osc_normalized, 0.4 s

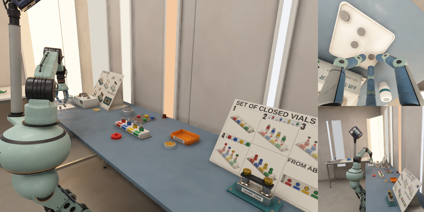R 328 572 42, 0 0 -100, 12 99 0, 28, tips 0 -22 147, 19 11 147, -19 11 147. Base. Camera -399 -1100 491, 72 63 -28, 66 -75 2

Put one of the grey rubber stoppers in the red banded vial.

[-0.001, 0.000, -0.134, 0.004, 0.013, -0.014, 0.60, 0.000, 0.000, 0.000, 0.000, 0.000, 0.000, 0.000, 0.000, 0.000, 0.000, 0.000, 0.000]
